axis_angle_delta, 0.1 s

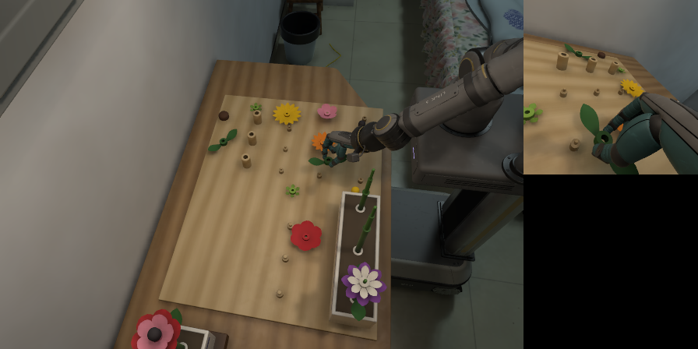R 399 172 63, 26 22 -94, 65 -76 0, 8, tips 13 23 105, 13 52 106, 5 37 58. Base. Camera 415 735 878, 16 -51 -85, -98 -18 -7

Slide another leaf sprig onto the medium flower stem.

position: 1.3 1.3 1.5; rotation: -0.03 -0.01 1.00 2.8; gripper: 0.0; thumb: 0.0 0.4 -0.1; index: 0.0 -0.4 -0.1; middle: 0.0 0.0 0.0
base: 0.0 0.0 0.0
